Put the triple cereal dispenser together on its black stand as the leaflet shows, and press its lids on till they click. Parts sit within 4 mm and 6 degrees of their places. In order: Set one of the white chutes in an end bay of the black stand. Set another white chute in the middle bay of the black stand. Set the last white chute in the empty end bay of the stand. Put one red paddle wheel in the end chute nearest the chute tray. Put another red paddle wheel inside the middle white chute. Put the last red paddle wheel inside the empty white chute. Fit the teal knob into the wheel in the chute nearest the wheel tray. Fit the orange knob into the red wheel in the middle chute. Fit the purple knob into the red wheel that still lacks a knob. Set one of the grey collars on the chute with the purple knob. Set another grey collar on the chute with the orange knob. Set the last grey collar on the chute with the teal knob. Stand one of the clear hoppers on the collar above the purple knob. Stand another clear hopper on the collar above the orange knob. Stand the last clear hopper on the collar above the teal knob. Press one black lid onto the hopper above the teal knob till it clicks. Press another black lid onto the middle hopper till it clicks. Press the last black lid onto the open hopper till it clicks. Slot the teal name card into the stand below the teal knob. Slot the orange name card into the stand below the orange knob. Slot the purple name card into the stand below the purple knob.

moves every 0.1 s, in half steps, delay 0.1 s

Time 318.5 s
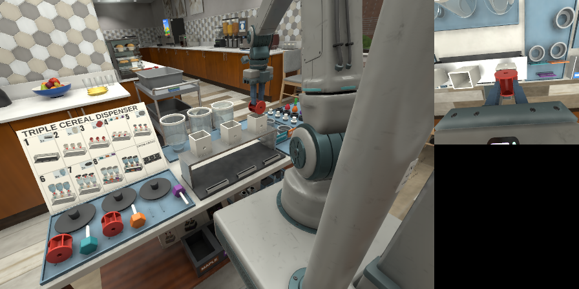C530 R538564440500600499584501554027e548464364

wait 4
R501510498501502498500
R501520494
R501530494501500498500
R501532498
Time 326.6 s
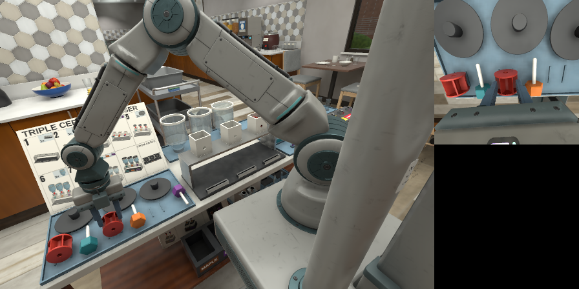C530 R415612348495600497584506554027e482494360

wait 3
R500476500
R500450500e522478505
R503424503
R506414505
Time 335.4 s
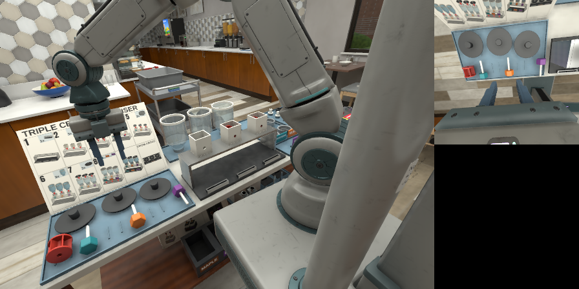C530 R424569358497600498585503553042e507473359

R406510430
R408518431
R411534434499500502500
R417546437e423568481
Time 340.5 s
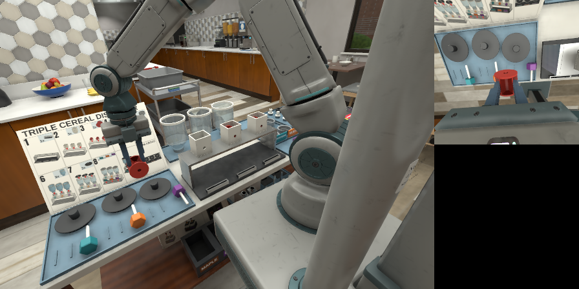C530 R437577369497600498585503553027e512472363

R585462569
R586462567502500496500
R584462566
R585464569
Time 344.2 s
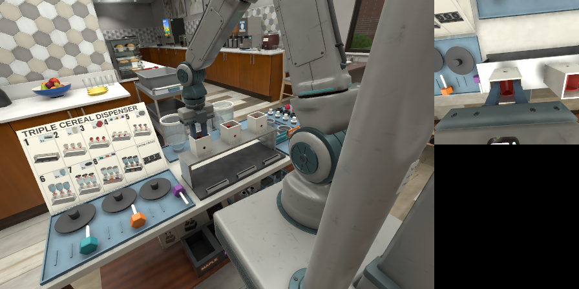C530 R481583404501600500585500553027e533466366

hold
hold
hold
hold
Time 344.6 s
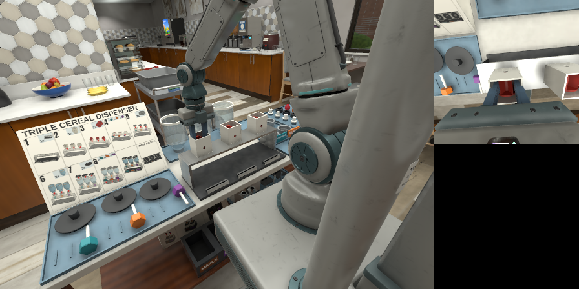C530 R481583404501600500585500553032e533466366

R500476500
R499452497
R492438492
R482442481
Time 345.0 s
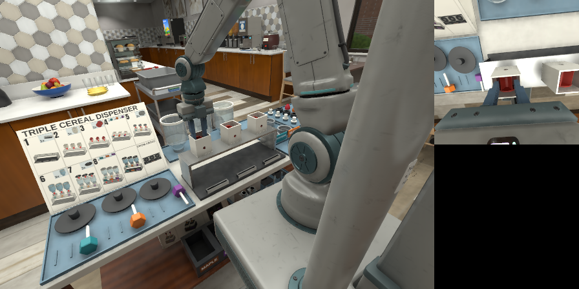C530 R481577404501600500585500553032e535465363

R458456462
R438468442500498500526
R423482426
R415488421
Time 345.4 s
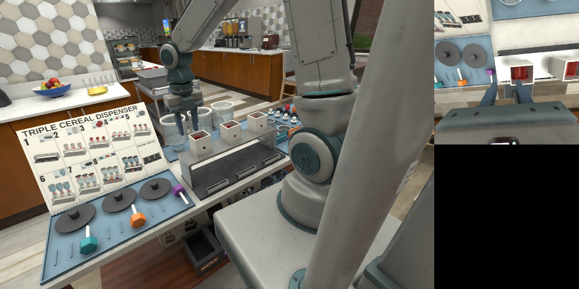C530 R472569395501600500584499554055e535463358

R412494417
R412496417
R413498415
R412500417
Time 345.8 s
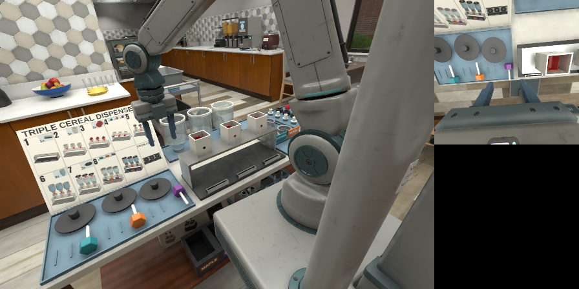C530 R454568379501600500584499554058e527465358

R412500417499502502500
R412502417
R412502417
R414506418
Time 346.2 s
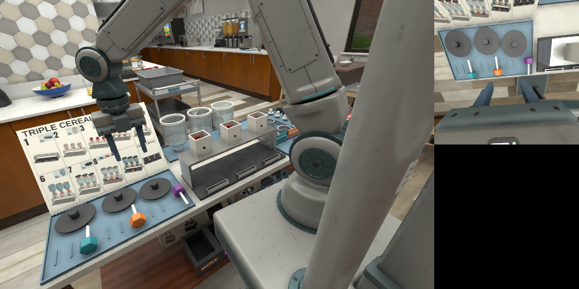C530 R436568362500600500585500553058e516469358

R416516419e425540497
R418528420
R421546426
R429560433
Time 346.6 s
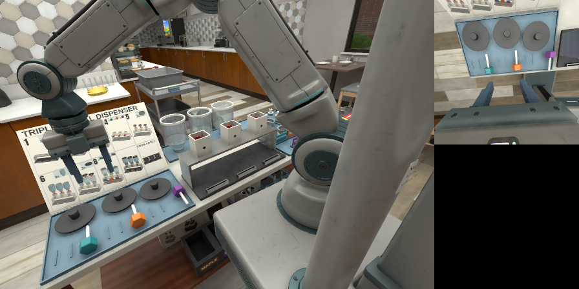C530 R419572346500600500585500553058e500477357

R443572446
R455578458
R467586470
R477592479
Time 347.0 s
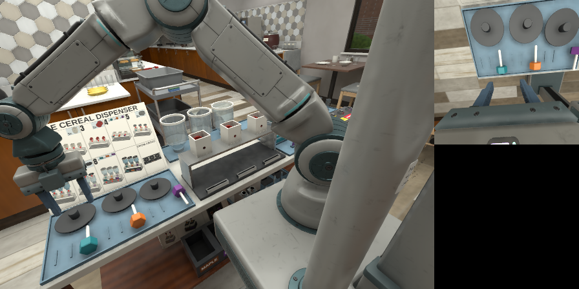C530 R407586336500600500585500553058e485488353

R484594486500500500500
R491592491
R495574496
R500552500e482526505
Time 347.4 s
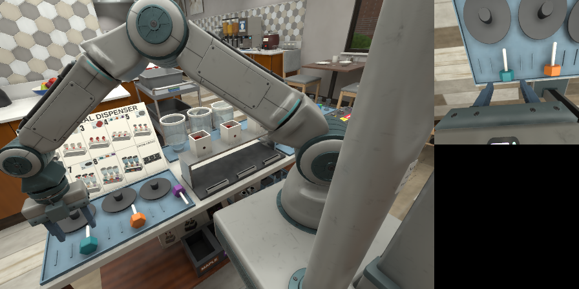C530 R404605333501600500585499553058e476498352

R502524501
hold
R500500500
hold
hold
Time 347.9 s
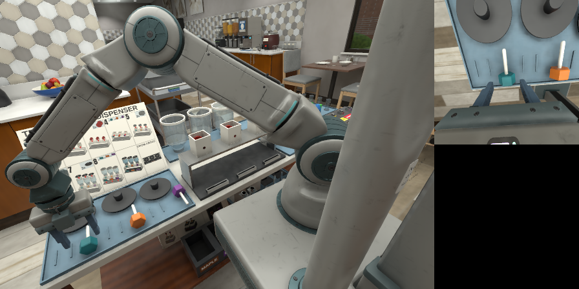C530 R404610333500600500585500553058e474502352

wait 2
R502520501
R503540499
R503550499
R500540500500498500500
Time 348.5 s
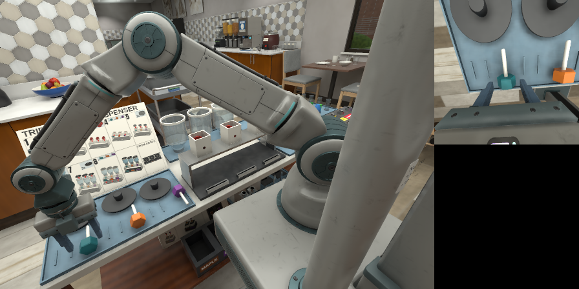C530 R404615333500600500585500553058e472504352

R502524501
R500508500
hold
R500498500500500500477
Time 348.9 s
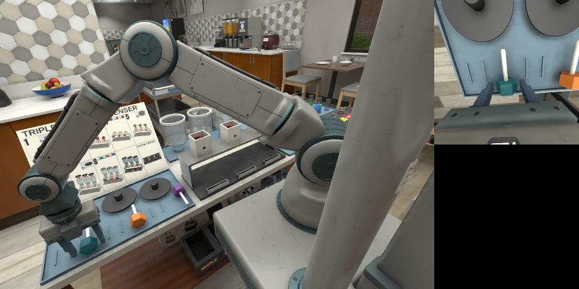C530 R404619333500600500584500554058e471507352

R500500500
hold
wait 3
R504482500
R510462502
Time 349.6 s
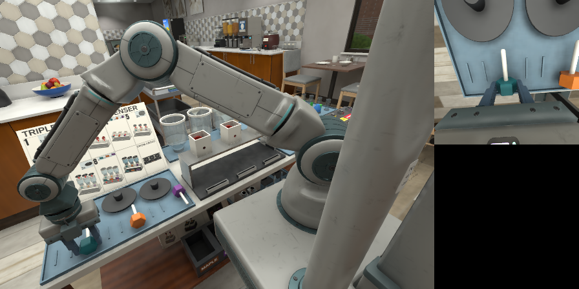C530 R404619333500600500584500554042e470507352

R535448509
R563446517
R588448524
R600450525e574422520
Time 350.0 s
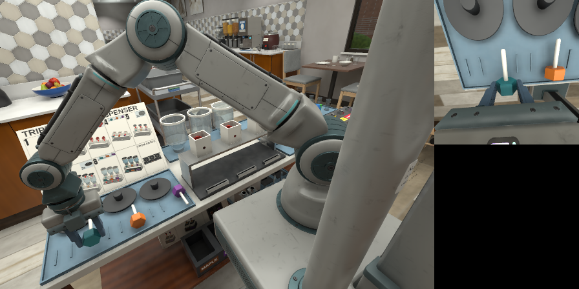C530 R411611334500600500584500554042e477498353

R607456526e580426518
R608458528e582430512
R609460531e586434508
R607460535e590438505
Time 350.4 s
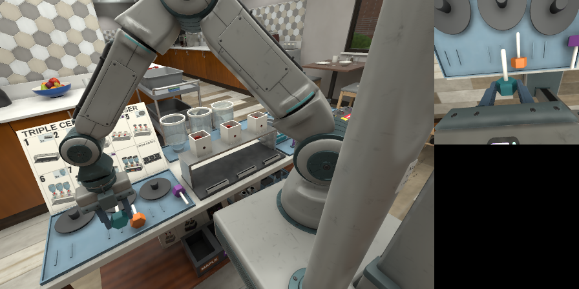C530 R432602340500600500584500554042e493482356

R607460541
R602458546
R600458551
R597458557
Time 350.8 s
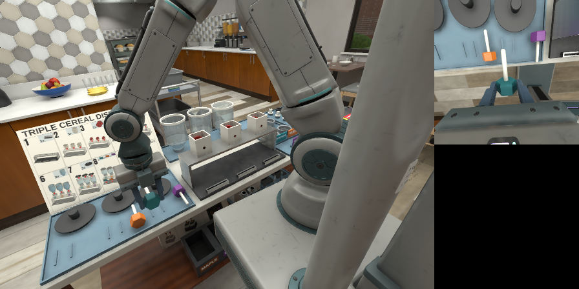C530 R453594347500600500584500554042e512470356

R592460563
R590460568
R586460571
R586460573
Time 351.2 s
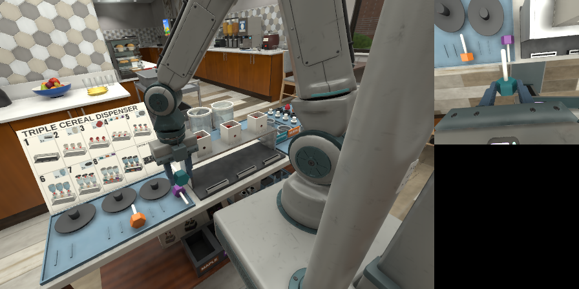C530 R472586359500600500584500554042e531463351

R585462575
R581468573
R567480561
R550494544
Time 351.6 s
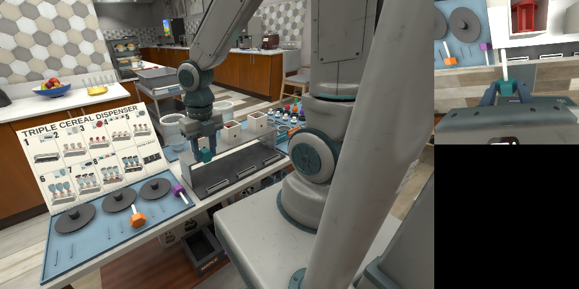C530 R489578374500600499584500554042e543460340

R526510525
R509522510
R501518503
R500508500
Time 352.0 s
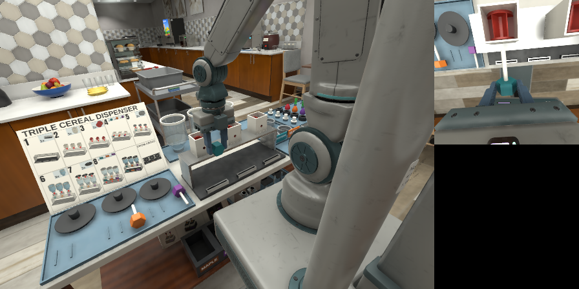C530 R496579380501600499584500554042e544459340

hold
hold
hold
hold
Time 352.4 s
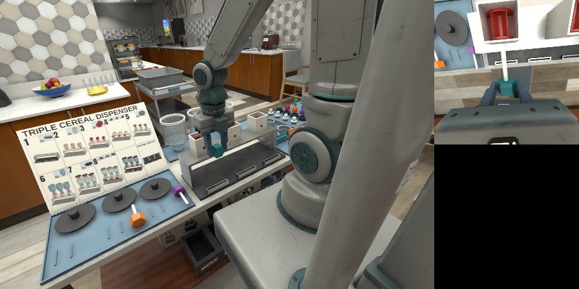C530 R496580380501600500584499554042e544460341

hold
R498512504
R496526505
R495536506
R494534508
R492524512
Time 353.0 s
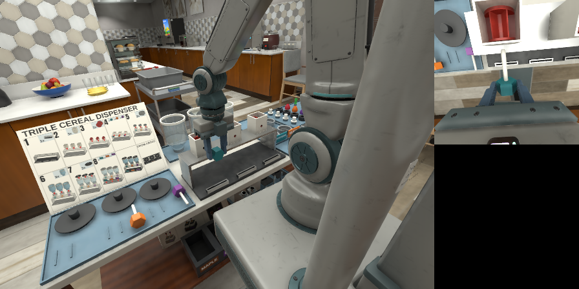C530 R495585380501600499584499554042e541460346

R487514518
R484506526
R483502529
R482500531
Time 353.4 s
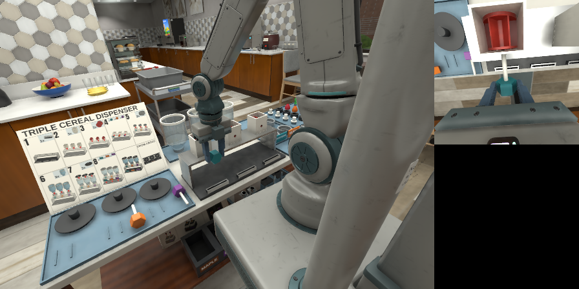C530 R493588384501600499584499554042e538462353

R479500532
R479498532
R480500530
R483500528503502503500
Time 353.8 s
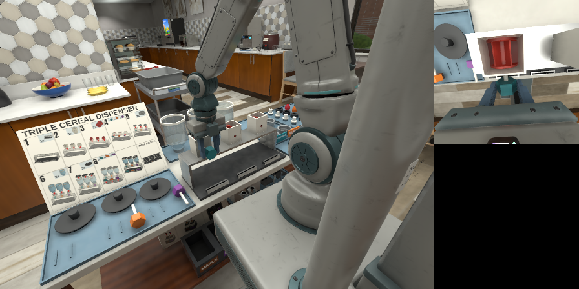C530 R489588390501600499584499554042e536463358

R485502524505502504500
R492502514505500502500
hold
hold
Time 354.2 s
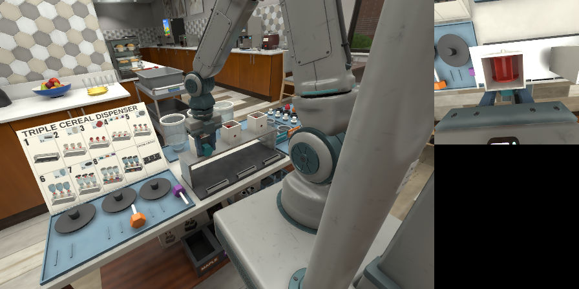C530 R486588395499600502585500553042e534464361

R500500500
hold
R500500500500500500514
hold
